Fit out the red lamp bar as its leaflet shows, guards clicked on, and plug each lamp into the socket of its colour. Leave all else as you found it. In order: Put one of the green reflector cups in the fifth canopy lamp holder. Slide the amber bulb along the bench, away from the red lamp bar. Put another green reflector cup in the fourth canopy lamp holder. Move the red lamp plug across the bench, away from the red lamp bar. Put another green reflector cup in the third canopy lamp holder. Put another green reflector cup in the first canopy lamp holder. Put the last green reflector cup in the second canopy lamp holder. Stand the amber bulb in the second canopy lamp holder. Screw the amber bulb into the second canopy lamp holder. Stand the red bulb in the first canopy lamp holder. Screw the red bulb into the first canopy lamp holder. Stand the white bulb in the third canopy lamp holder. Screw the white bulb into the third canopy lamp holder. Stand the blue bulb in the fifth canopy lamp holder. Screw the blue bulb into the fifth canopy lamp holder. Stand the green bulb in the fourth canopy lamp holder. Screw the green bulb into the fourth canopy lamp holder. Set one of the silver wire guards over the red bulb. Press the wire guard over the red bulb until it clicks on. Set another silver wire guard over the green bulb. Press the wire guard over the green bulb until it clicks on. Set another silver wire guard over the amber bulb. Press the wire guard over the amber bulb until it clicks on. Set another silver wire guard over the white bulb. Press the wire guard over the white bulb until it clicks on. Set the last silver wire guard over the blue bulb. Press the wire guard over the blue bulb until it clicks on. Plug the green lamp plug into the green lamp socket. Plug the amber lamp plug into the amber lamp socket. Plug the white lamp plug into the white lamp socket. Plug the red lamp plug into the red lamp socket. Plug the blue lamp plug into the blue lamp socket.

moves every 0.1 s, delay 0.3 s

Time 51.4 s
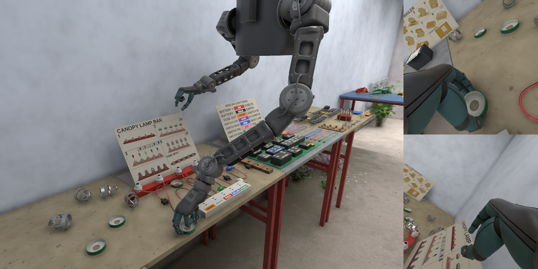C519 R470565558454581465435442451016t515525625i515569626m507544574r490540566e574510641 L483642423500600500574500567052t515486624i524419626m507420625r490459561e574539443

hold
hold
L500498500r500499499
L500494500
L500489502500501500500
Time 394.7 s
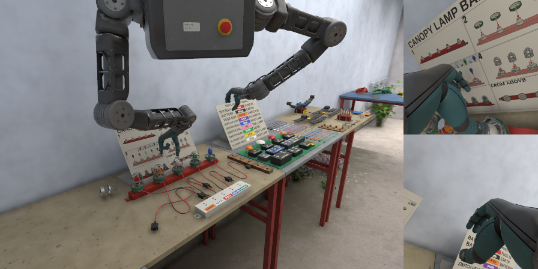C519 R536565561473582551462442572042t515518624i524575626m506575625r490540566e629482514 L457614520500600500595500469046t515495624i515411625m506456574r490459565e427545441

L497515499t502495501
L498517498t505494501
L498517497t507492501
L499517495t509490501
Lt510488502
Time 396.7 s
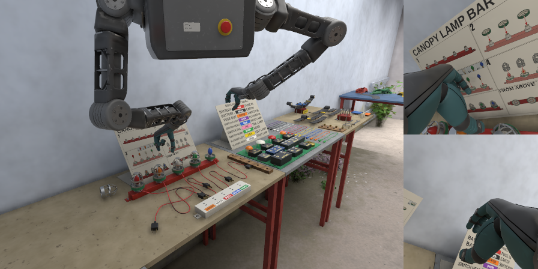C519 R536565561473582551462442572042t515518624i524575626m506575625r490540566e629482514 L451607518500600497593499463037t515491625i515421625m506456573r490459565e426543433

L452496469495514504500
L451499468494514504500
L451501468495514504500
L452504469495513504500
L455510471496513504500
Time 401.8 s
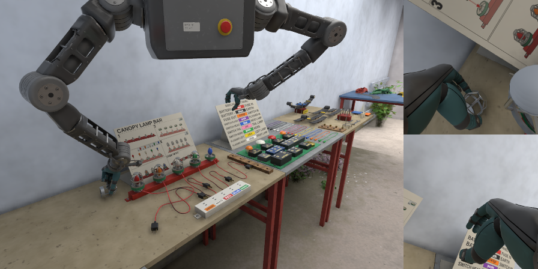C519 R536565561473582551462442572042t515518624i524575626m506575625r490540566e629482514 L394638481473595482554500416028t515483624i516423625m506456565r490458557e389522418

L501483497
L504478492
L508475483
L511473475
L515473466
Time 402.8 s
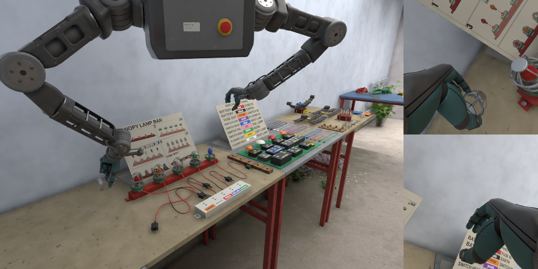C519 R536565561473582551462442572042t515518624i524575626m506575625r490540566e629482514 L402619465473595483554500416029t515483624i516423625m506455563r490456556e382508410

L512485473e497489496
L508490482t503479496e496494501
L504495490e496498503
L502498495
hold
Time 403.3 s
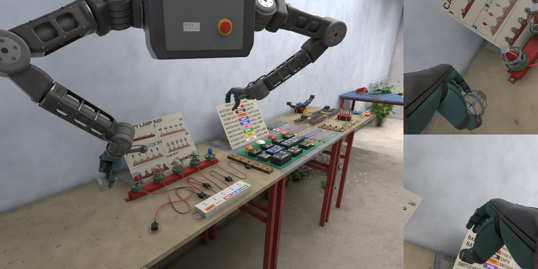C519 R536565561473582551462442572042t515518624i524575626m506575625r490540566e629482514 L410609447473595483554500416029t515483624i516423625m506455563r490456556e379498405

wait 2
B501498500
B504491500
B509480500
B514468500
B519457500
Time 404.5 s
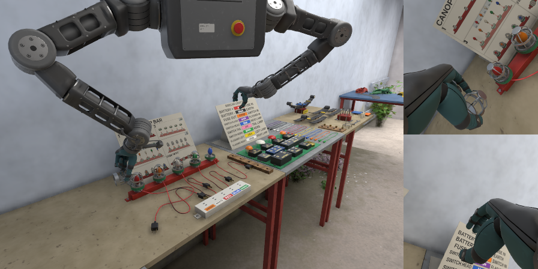C519 R550565573473582551462442572042t515518624i524575626m506575625r490540566e643482526 L424608457473595483554500416029t516483625i516423625m506455563r490456556e392497418

B529438499
B526442499
B523448500
B520456500
B517465500
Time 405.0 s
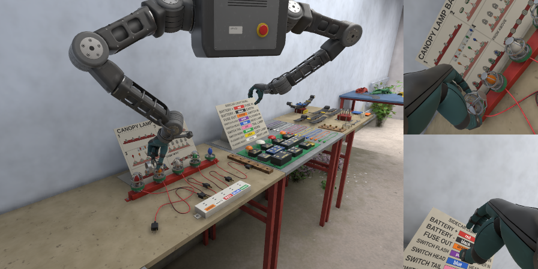C519 R576565597473582551462442572042t515518624i524575626m506575625r490540566e668482550 L450608481473595483554500416029t515483625i516423625m506455563r490456556e418497441

B512476500
B506487500
Lt502479495
hold
hold
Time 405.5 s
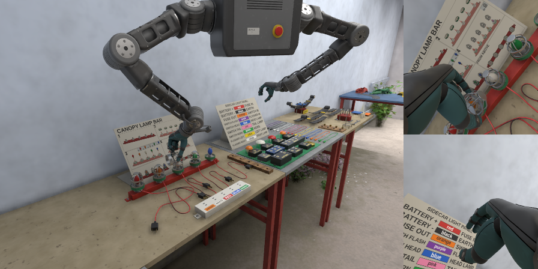C519 R593565613473582551462442572042t515518624i524575626m506575625r490540566e686482565 L467608497473595483554500416029t515483625i516423625m506455563r490456556e435497457

hold
hold
hold
L501497502501498498500
L503493504503496496500e492496507
L505488507506493492500e487493512
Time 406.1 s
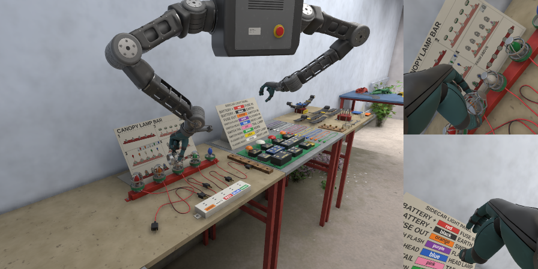C519 R593565613473582551462442572042t515518624i524575626m506575625r490540566e686482566 L468608497473595483553500415029t515483624i516423625m506455563r490456556e435497458

L507484511508489489500
L511481515512485485500
L514480519516482483500e488491511
L517483522519481482500
L519488526521480483500
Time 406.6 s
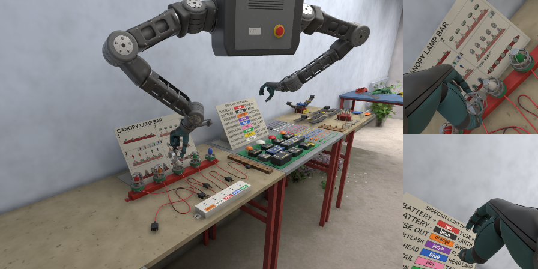C519 R593565613473582551462442572042t515518624i524575626m506575625r490540566e686482566 L470604500484598488561500421029t515483624i516423625m506455563r490456556e431495461

L522494527522479484500
L523499528523479486500
L524501530524479487500
L525502529525480489500
L526502530526480491500
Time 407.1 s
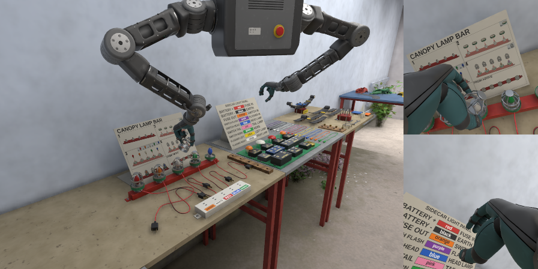C519 R593565613473582551462442572042t515518624i524575626m506575625r490540566e686482566 L480597513511597520584502445029t515483624i516423625m506455563r490456556e431494462

L526503529526479493500
L527505530527479494500t503479496
L527507531527480496500
L528510531526481498500
L527514531524482500500
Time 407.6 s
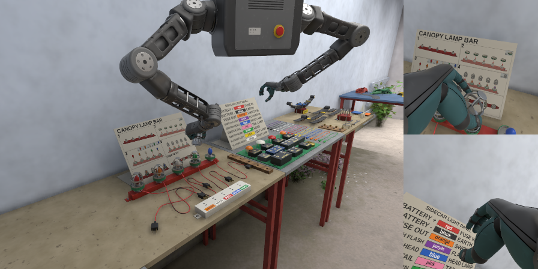C519 R593565613473582551462442572042t515518624i524575626m506575625r490540566e686482566 L492597529512576564598503479029t515483624i516423625m506455563r490456556e450510454

L524516527520485500500
L519516523515488501500
L513513516510492501500
L509510511506495501500
L504505505
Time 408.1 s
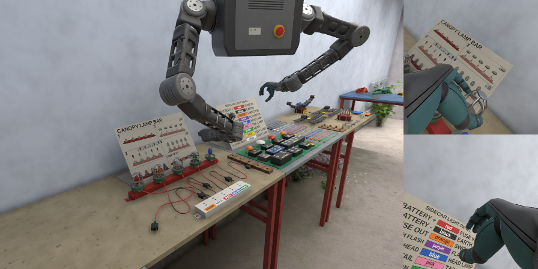C519 R594565613473582551462442572042t515518624i524575626m506575625r490540566e686482566 L505601546489541590599502511029t516483624i516423625m506455563r490456556e480531461

L501502501500499500500
hold
hold
hold
L499507500
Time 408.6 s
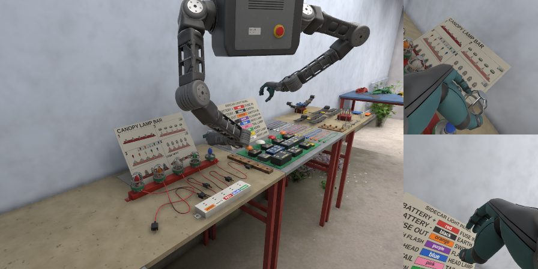C519 R593565613473582551462442572042t515518624i524575626m506575625r490540566e686482566 L509605551481532593598502520029t516483624i516423625m506455563r490456556e490536468

L499514501500501500500
L498523502500502500500
L498528502499503500500t500478496
L498528501497503500500
L498522502495502499500
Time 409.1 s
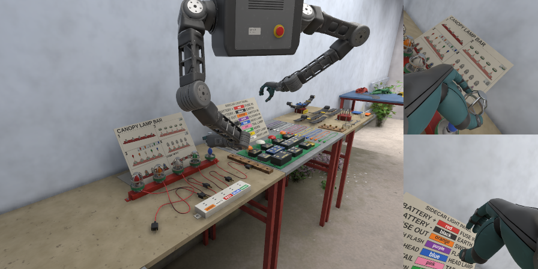C519 R593565613473582551462442572042t515518624i524575626m506575625r490540566e686482566 L508608551481532593598502519029t516483624i516423625m506455563r490456556e491537469

L499514503491501498500
L499507503487501498500
L500507503488501498500
L499509502491500499500e498501501
L500510503497500500500
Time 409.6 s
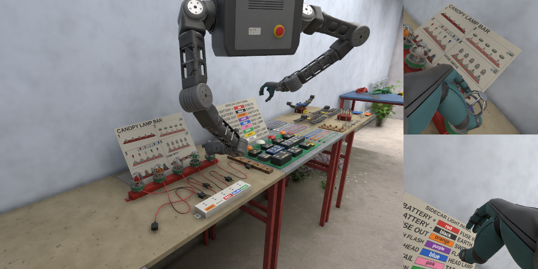C519 R593565613473582551462442572042t515518624i524575626m506575625r490540566e686482566 L508620552485540590599502516029t515483625i516423625m506455563r490456556e493539474

L500509502501500500500
L500508500507500501500t503478495
L500507497511500502500
L500507496512500502500
L500506495510500501500
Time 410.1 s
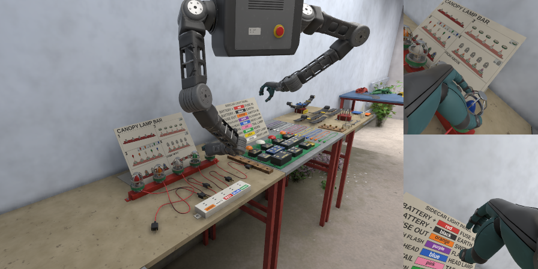C519 R593565613473582551462442572042t515518624i524575626m506575625r490540566e686482566 L507624553486547587599501515029t515483625i516423625m506455563r490456556e493540475

L500504496506500500500
hold
Lt498478495i501516497
Li501509498
hold
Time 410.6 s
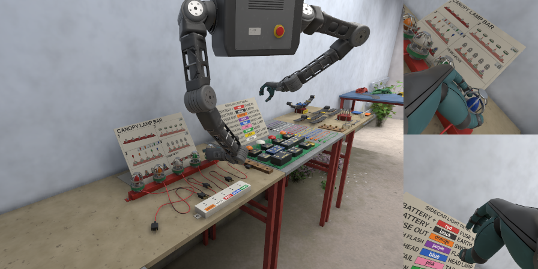C519 R594565613473582551462442572042t515518624i524575626m506575625r490540566e686482566 L508626552486532594599501515025t518482624i516429625m506455563r490456556e497542481

L498500498500499501500t499489498i501504499
Lt501500500i500501500
Lt500502500i500499500
Lt500504500i500497500
Lt498509500i500488501m500501503r500501502
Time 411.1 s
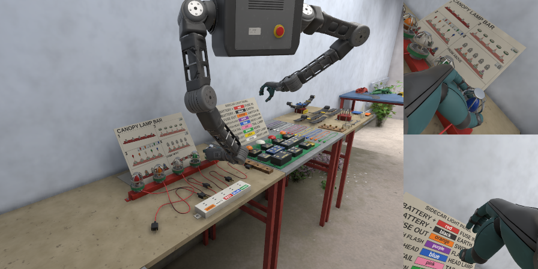C519 R594565613473582551462442572042t515518624i524575626m506575625r490540566e686482566 L508626552485532594599501516023t518481624i516431624m506455563r490456556e497542481

Lt497514500i500480501m500501507r500501505
Li500485501m500502507r500501505
Lt498504500m500501507r500501505
Lm500500505r500501505
Lr500501504
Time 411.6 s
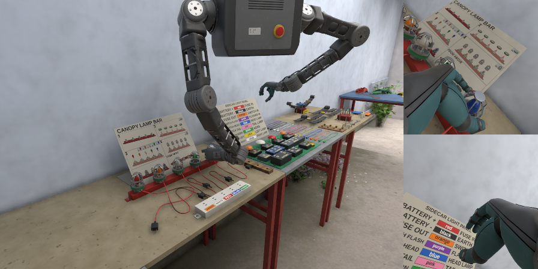C519 R593565613473582551462442572042t515518624i524575626m506575625r490540566e686482566 L507626552484532593599502516043t517494625i515416625m506456567r490458559e497542482

Lm500499502r500501504
Lr500501502
L500498501497500500500
L500495501493501499500
L500490500486501498500
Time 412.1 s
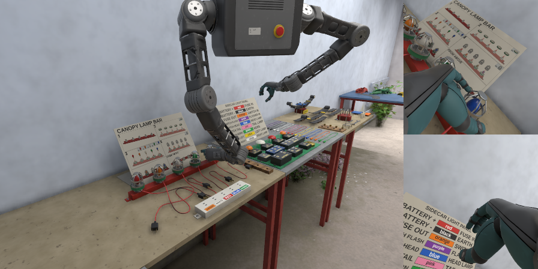C519 R593565613473582551462442572042t515518624i524575626m506575625r490540566e686482566 L507626552484532593599502516046t515495625i515412625m506456574r490459565e497542482

L500485501479501498500
L500480502473501497500e483485468
L500478504469502496500e487485472
L498478504467502496500e494487478
L497479505467502496500e502491486
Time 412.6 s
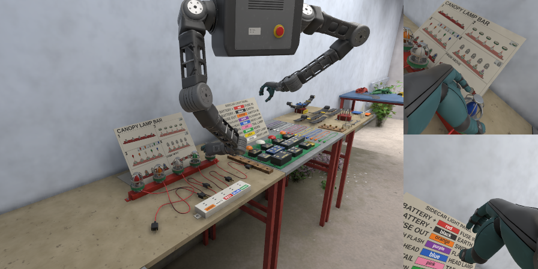C519 R593565613473582551462442572042t515518624i524575626m506575625r490540566e686482566 L507622552486553584599503515046t515495625i515412625m506456574r490460566e493539473

L492483506467501496500e506497495
L487488506467501496500e507502503
L482493505468501496500e501508513
L480496505471501496500e492513522
L482498505476501497500e491513523
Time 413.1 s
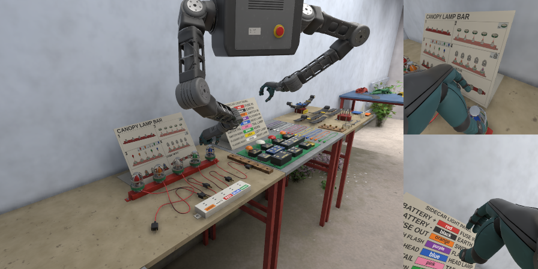C519 R593565613473582551462442572042t515518624i524575626m506575625r490540566e686482566 L505614552494590542599501512046t515495625i515412625m506456574r490460566e491534464

L487499503482501498500
L494500501489501499500
L497500500
hold
hold
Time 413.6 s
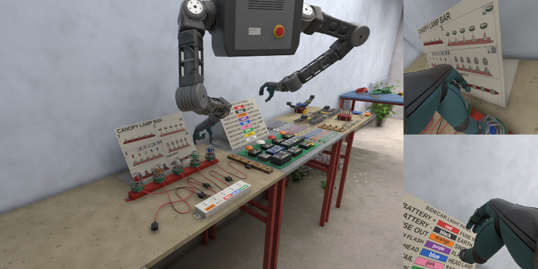C519 R593565613473582551462442572042t515518624i524575626m506575625r490540566e686482566 L497613552500600502599500511046t515495625i515412625m506456574r490460566e489539472

hold
L499502500
L499505500
L498508501
L498510501
L497510501
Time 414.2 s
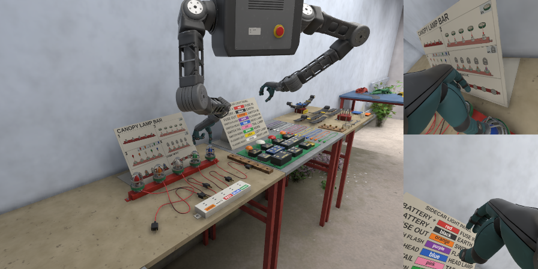C519 R593565613473582551462442572042t515518624i524575626m506575625r490540566e686482566 L497613552500600500599500510046t515495625i515412625m506456574r490460566e490539473

L497511500t500499500
L497514499
L498516498t502495501
L499517497t504493501
L500517496t506491501
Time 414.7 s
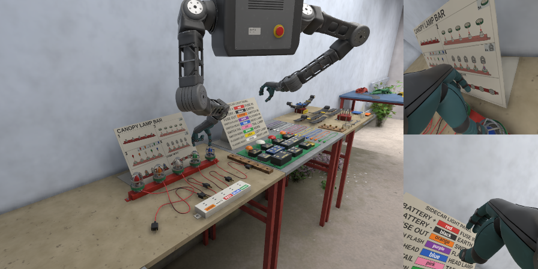C519 R593565613473582551462442572042t515518624i524575626m506575625r490540566e686482566 L496616553501600501599499510050t513499624i515412625m506456574r490460566e489539474

L501517496t507489501
Lt508488501
Lt509487501
Lt510486501
Lt511485501
